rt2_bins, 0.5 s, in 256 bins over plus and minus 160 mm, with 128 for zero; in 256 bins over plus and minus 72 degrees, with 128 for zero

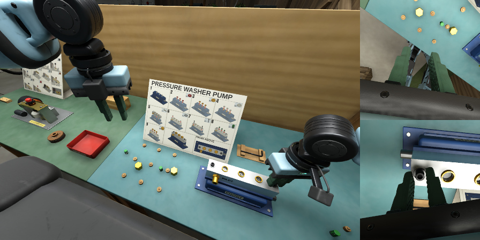R 413 -186 134, 0 0 -100, -31 95 0, 19. L 351 277 314, 0 0 -100, 42 -91 0, 28. Base. Camera 155 28 546, 69 25 -68, 34 -94 0

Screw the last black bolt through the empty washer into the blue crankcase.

0 128 128 128 128 128 119 255 128 128 128 128 128 128 189 128 128 128
